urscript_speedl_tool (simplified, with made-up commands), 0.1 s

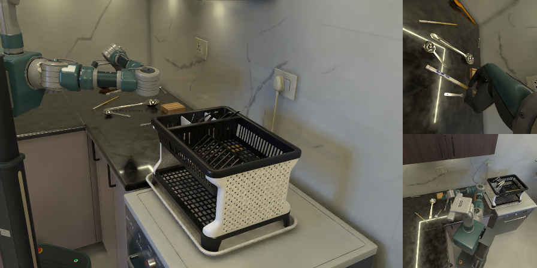R -328 572 1783, 33 94 -4, 2 4 100, 0, tips 17 36 107, 19 54 108, 7 45 64, -10 43 57, -22 42 52. Base. Camera 761, 2 41 91, 100 -4 0

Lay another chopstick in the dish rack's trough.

speedl(in_tool([-0.246, -0.125, -0.004, 0.30, 0.09, 0.49]), a=5)
rq_move(254)
set_thumb([0.000, 0.000, 0.000])
set_index([0.000, 0.000, 0.000])
set_middle([0.000, 0.000, 0.012])
set_ring([0.000, 0.000, 0.000])
set_little([0.000, 0.000, 0.010])
set_base([0.000, 0.000, 0.00])
